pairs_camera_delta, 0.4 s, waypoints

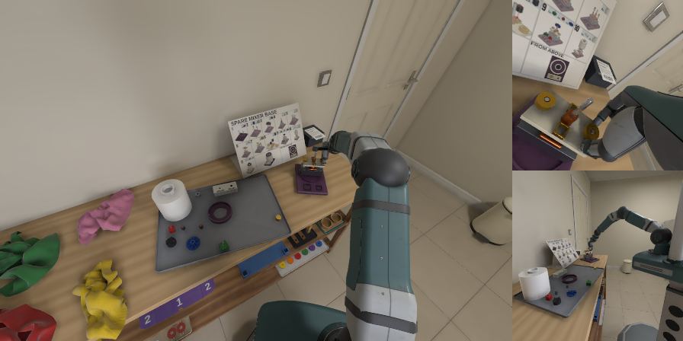R 329 -52 968, 0 69 73, 21 -71 67, 15, tips 16 26 125, 16 69 125, 7 44 69. Base. Camera 780, 0 -70 -71

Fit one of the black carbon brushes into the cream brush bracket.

position x=+0 y=-12 z=-12 rotation rx=+0.1 ry=+0.2 rz=+0.3 grip=-5 thumb thumb_x=+0 thumb_y=+3 thumb_z=-1 index index_x=+0 index_y=-3 index_z=+0 middle middle_x=+0 middle_y=-1 middle_z=+5 | base forward=+0 left=+0 turn_left=+0.1
